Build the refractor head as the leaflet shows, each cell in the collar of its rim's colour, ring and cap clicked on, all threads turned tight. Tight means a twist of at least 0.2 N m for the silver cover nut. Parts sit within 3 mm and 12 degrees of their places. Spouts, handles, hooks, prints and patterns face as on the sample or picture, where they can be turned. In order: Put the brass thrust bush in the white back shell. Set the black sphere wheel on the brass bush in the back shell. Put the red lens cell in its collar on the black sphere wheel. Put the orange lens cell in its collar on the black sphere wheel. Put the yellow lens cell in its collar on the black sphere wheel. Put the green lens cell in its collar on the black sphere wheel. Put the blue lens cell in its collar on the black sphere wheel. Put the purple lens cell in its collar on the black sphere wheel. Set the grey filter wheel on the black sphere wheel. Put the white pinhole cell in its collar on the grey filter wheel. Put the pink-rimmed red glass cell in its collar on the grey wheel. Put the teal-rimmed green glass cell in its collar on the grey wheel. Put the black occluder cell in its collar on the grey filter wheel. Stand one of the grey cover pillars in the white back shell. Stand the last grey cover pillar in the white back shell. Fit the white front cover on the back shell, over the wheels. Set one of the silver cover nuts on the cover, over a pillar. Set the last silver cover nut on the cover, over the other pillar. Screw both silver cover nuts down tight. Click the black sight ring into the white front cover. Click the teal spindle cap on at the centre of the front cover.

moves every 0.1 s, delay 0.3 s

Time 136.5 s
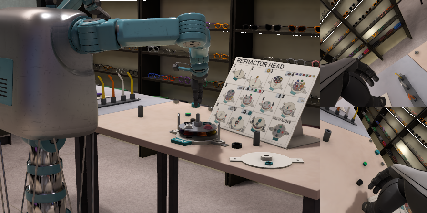C512 R537594726499600499520501598030t515524624i524569626m506570625e526520636 L436535829500600500442500418036t515479625i524428625m506427625e367534799

R494513552500503500500
R495513551500503499500
R496512544500503499500
R497509535501502500500
R498506524
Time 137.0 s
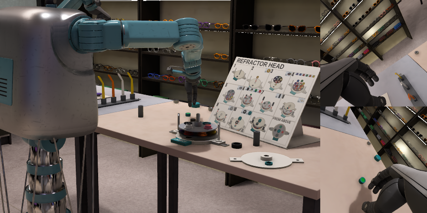C512 R534601755500600499525501597030t515524624i524569626m506570625e521526664 L436535829500600500442500418036t515479625i524428625m506427625e367534799

R499504515
R500502507500501499500
hold
hold
R501500500
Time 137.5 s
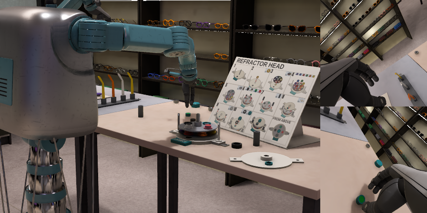C512 R532604767500600500528500596030t515524624i524569626m506570625e515532676 L436535829500600500442500418036t515479625i524428625m506427625e367534799

hold
hold
R500507500
R500515500
R500520500
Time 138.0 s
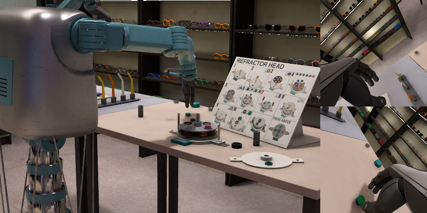C512 R533604767500600500528500596030t515524624i524569626m506570625e514532676 L436535829500600500442500418036t515479625i524428625m506427625e367534799

R500520500t500503500i500497500m500497500
R500516500t500506500i500494500m500495500
R500511500m500495500
Rt500505500i500494500m500495500
Rt500504500i500494500m500495500
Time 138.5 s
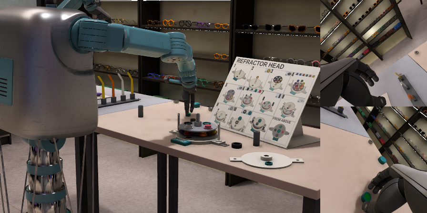C512 R533613767500600500528500596026t515526624i524567626m506567626e512538678 L436535829500600500442500418036t515479625i524428625m506427625e367534799

Rt500499500i500499500m501495500
Rm501495500
Rt500503499i500497499m500499499
Rt501509498i500494499m500499499
Rt501510498
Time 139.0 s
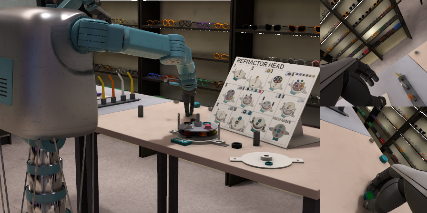C512 R532614767500600500528500596018t515528625i524562626m507561626e512539678 L436535829500600500442500418036t515479625i524428625m506427625e367534799

Ri499495499m500497499
R500499500t501509498e500496501
R500490500i498494498e502490499
R500479499e506484495
R502475491e511479486
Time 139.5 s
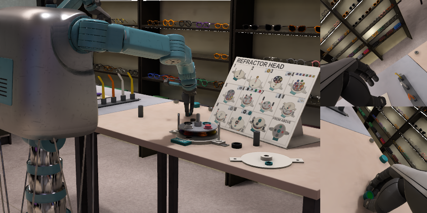C512 R533614767500600500528500596015t515531624i524561626m507561625e512538678 L436535829500600500442500418036t515479625i524428625m506427625e367534799

R503477480500499501500
R506480465500497501500
R508484453500497500500t502509498
R509486447500497500500t502510497m499496498
R508486445500496501500t502511497i499493498e515486446
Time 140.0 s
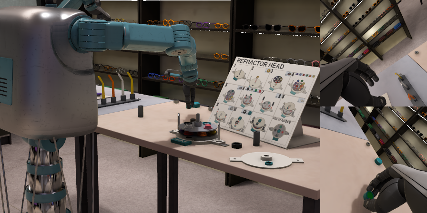C512 R534603758500600500526500597015t515531624i524561626m507561625e519528668 L436535829500600500442500418036t515479625i524428625m506427625e367534798

R508486444500496501500e510486445
R509486445500496500500
R509485445499496500500
R509486444499496500500
R509487444499497501500
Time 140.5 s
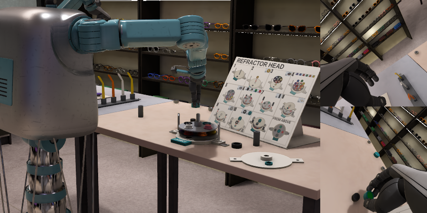C512 R538596733500600501521499598015t515531624i524561626m506560625e525522645 L436535829500600500442500418036t515479625i524428625m506427625e367534799

R509486445500497501500
R509487447500496500500
R509491449499496500500
R507499457499497500500
R505509467
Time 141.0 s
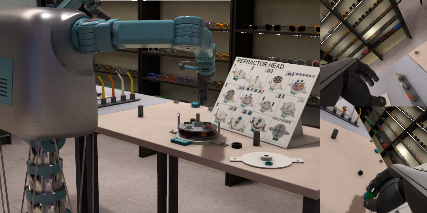C512 R543588700500600501514499599015t515531624i524561626m506560625e520521610 L436535829500600500442500418036t515479625i524428625m506427625e367534799

R504520480500499501500
R502527491e501502501
R501525497499500500500
R501516500t503511497i498492497m500497499
R500509500
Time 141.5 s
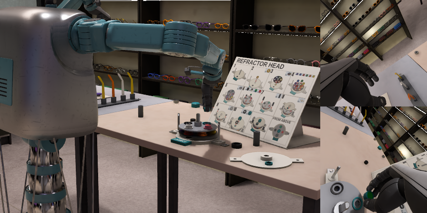C512 R545593685500600501510499599015t515531624i524561626m506560625e515524599 L436535829500600500442500418036t515479625i524428625m506427625e367534799

hold
hold
hold
R499503500
R498506499
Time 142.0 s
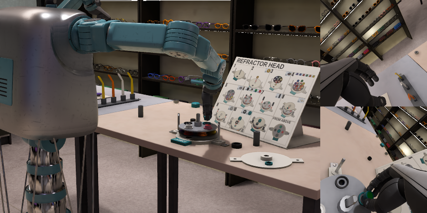C512 R545599685500600500511500599015t515531624i524561626m506560625e516525601 L436535829500600500442500418036t515479625i524428625m506427625e367534799

R498507499
R499506500t501508498i499494498m500498499
Rt500503500i500498500m500499500
Rt500499500i500501500m500501500
Rt500499500i500501500
Rt500498500i500502500m500502500
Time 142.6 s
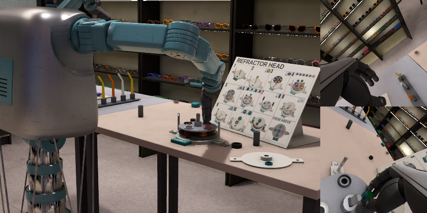C512 R544602685500600500511500599015t515531624i524561626m506560625e517525601 L436535829500600500442500418036t515479625i524428625m506427625e367534799

Rt500498500i500502500m500503500
Rt500495500i500507500m500507500
Rm500507500
hold
hold
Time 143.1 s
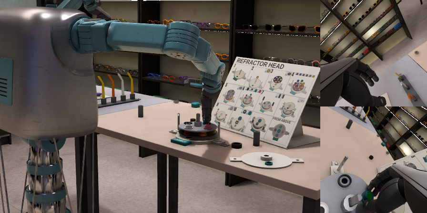C512 R544602685500600500511500599021t515528625i524564626m506563625e517525601 L436535829500600500442500418036t515479625i524428625m506427625e367534799

Rm501501500
hold
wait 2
R500491500
R500480500
R500471501
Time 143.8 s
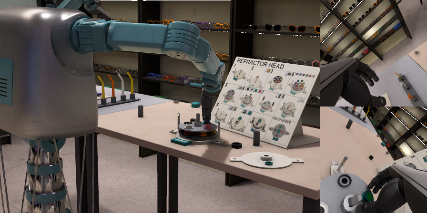C512 R544602685500600500511500599031t515524625i524570626m507569625e516525601 L436535829500600500442500418036t515479625i524428625m506427625e367534799

R500469504
R498475513500501500500
R497484523500502500500
R495496533500503500500
R494506540500504500500
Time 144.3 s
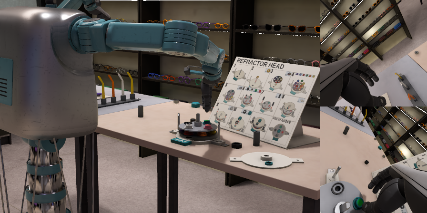C512 R544589687500600500511500599031t515524625i524570626m507569625e516523600 L436535829500600500442500418036t515479625i524428625m506427625e367534799

R492514544500504500500e515494539
R492518547501504500500e514496545
R492519548501504499500
R492520548500504499500
R492519547500504500500
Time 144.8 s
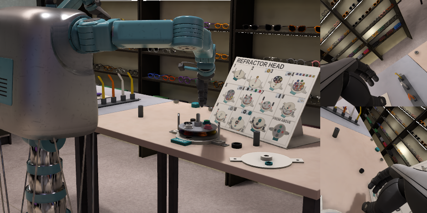C512 R541592709500600500518500598031t515524625i524570626m507569625e523520618 L436535829500600500442500418036t515479625i524428625m506427625e367534799

R493518545501504500500
R494515538501504500500
R495512531500503499500
R497508521500502499500e497503523
R498505513
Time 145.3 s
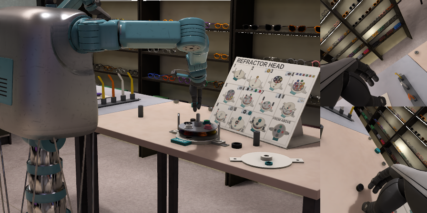C512 R537602733500600500525500597031t515524625i524570626m507569625e525525643 L436535829500600500442500418036t515479625i524428625m506427625e367534799

R499502506501501500500
hold
hold
hold
R501507500
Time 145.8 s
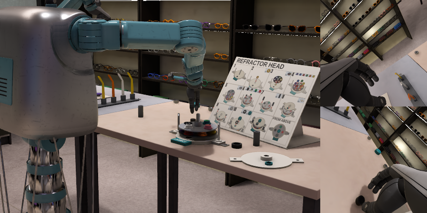C512 R536604739500600500527500596031t515524625i524570626m507569625e525526650 L436535829500600500442500418036t515479625i524428625m506427625e367534798

R501515500499500500500
R500520500
R500520500t500504499i500495499m500497500
R500516500t500506499i500493499m500495500
R500510500t500506500
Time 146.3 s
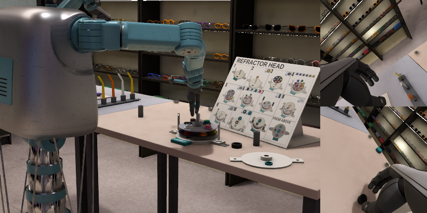C512 R536610739500600500527500596031t515524625i524570626m507569625e524529651 L436535829500600500442500418036t515479625i524428625m506427625e367534799

R499505500i500495500m500495500
Rt500503500i500496500m500495500
R500500500t500504500i500496500m500495500
Rt500499500i500501500m500495500
Rt501503499i499499499m500499499
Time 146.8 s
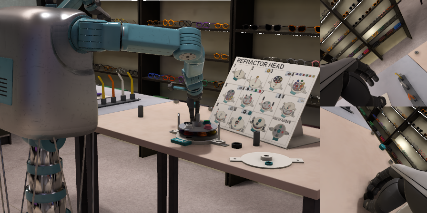C512 R536615739500600500527500596019t515529624i524563625m507563625e524532653 L436535829500600500442500418036t515479625i524428625m506427625e367534799

Rt501508498i499497499m499498499
Rt501510497i499496499
Rt500508498m500498499
R500498500m500497498
R500489500i499495499
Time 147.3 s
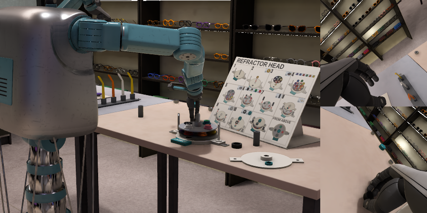C512 R536615739500600500527500596016t515531624i524562625m506561625e524532652 L436535829500600500442500418036t515479625i524428625m506427625e367534799

R500480499
R499475491500498500500t501507498e504483487
R497475481500496500500e505482478
R495476467500494500500t501508498m500496499e504482462
R493478455500492500500t501509498i499494498e502485451
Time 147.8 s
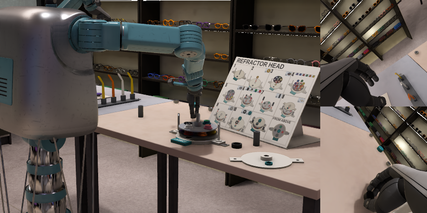C512 R536607738500600500526500597015t515531624i524562626m506561625e525528649 L436535829500600500442500418036t515479625i524428625m506427625e367534799

R492478450500491500500t501510498e498488445
R492479449500490501500e494491444
R493478449500490501500
R492479449499490501500
R493481452499491500500
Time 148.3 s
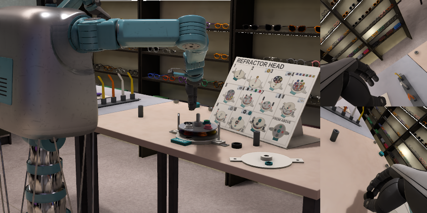C512 R532595715501600501512499599015t515531624i524561625m506561625e524520624 L436535829500600500442500419036t515479625i524428625m506427625e367533798

R493487456500492500500
R494498462500493501500
R496509469499494501500
R498521481499496500500
R499528492
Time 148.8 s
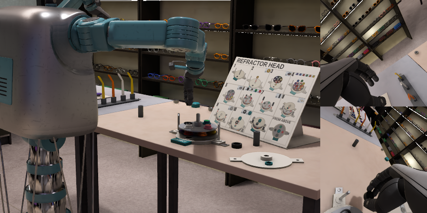C512 R528588691501600501497499600015t515531624i524561625m506561625e515522599 L436535829500600500442500418036t515479625i524428625m506427625e367533798

R500524498
R500516499
R500508500
R500503500
hold
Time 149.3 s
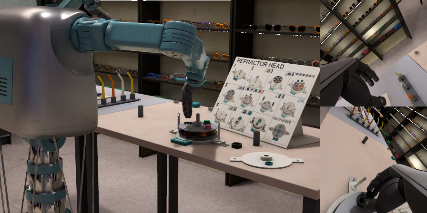C512 R528599686501600500493500600015t515531624i524561625m506561625e514525597 L436535829500600500442500418036t515479625i524428625m506427625e367533798

hold
R500503499500500501500
R500506498
R500507499
R500506500t501507498i499496499m500497499
Rt500502500i500499500m500499500
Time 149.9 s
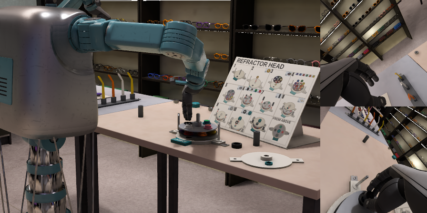C512 R528600686500600500493500600015t515531624i524561625m506561625e514525598 L436535829500600500442500418036t515479625i524428625m506427625e367533798

Rt500499500i500501500m500501500
Rt500499500i500501500m500501500
Rt500498500i500502500m500502500
Rt500498500i500503500m500503500
Rt500495500i500506500m500506500
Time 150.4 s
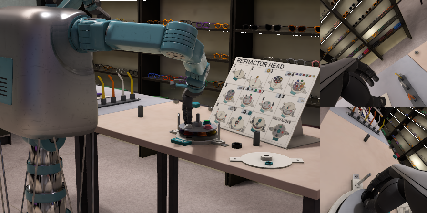C512 R528602685500600500493500600017t514530625i524562626m506561625e515525598 L436535829500600500442500418036t515479625i524428625m506427625e367533798

Rt501495500m500506500
Ri500504500m500505500
hold
hold
hold
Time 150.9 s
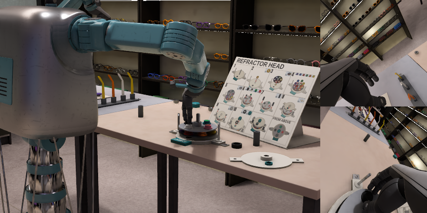C512 R528602685500600500493500600029t515525625i524569626m506568625e515525598 L436535829500600500442500418036t515479625i524428625m506427625e367533798

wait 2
R500501500
R500502500t500505500i500496500m500497500
Rt500507500i500494500m500495500
Ri500494500m500495500
Rt500506500i500494500m500495500
Rt500505500i500494500m500495500
Rt500500499i500499500m500497500
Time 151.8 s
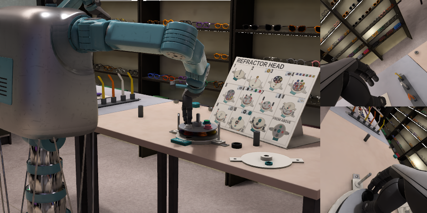C512 R528603685500600500493500600023t515528625i524565626m506567625e515525598 L436535829500600500442500418036t515479625i524428625m506427625e367533798

Rt501504499i499498499m500498499
R500500500499500500500t501509497i499496498m500497498
Rt501512497i499494498m500496498
hold
Rm499494497
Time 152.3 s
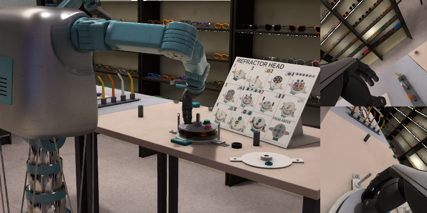C512 R528603685500600500493500600018t515530625i524562626m507564626e515525598 L436535829500600500442500418036t515479625i524428625m506427625e367533798

Rt502510497
hold
hold
R500499500
R499499501501500500500t502507498i499495499m500497499
